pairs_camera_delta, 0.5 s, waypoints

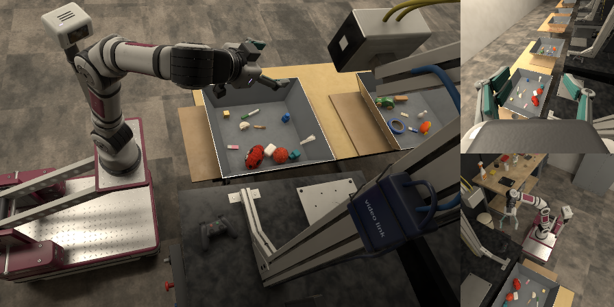R 95 -205 681, 65 -22 73, 55 79 -26, 95. Camera 1374, 14 -49 -86

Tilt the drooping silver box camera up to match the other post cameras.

position x=-9 y=+23 z=-80 rotation rx=+12.7 ry=+18.5 rz=-2.6 grip=-6
